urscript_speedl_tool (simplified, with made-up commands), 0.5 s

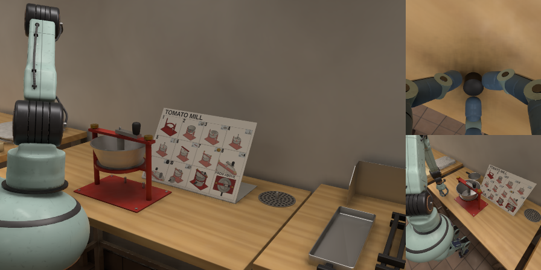R -576 594 1391, 0 100 1, 89 0 -46, 25, tips 0 -22 146, 17 9 145, -17 10 145. Base. Camera 616, 1 27 96, 100 -3 0

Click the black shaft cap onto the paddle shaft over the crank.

speedl(in_tool([0.000, 0.001, 0.002, 0.00, 0.00, 0.00]), a=5)
rq_move(214)
set_thumb([0.000, 0.011, -0.001])
set_index([-0.009, -0.004, -0.001])
set_middle([0.011, -0.007, 0.000])
set_base([0.000, 0.000, 0.000])
